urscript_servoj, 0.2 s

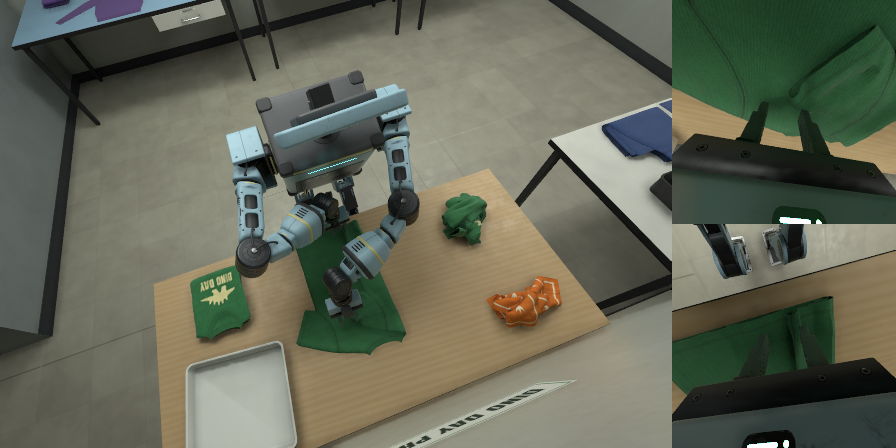R joints 117 17 -111 139 -113 68 -53, 246 -23 42, -1 18 -98, 0 98 18, 42. L joints 111 -11 -100 58 -113 73 -105, 593 -112 42, 37 1 -93, 0 100 1, 42. Torso joints 391. Base. Camera 821 -157 1131, -48 10 -87, 33 94 -7
servoj([2.0493, 0.2951, -1.9450, 2.4316, -1.9737, 1.1786, -0.9330]) # right
rq_move(158) # right
servoj([1.9357, -0.1941, -1.7513, 1.0157, -1.9756, 1.2699, -1.8282]) # left
rq_move(157) # left
set_torso([0.391])
set_base([0.000, 0.000, 0.0000])

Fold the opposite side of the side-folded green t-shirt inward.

servoj([2.1445, 0.2776, -1.9057, 2.3721, -1.7719, 1.2425, -1.0241]) # right
servoj([1.9857, -0.1533, -1.7268, 1.1079, -1.9538, 1.3158, -1.7989]) # left
set_base([0.000, 0.000, -0.0001])
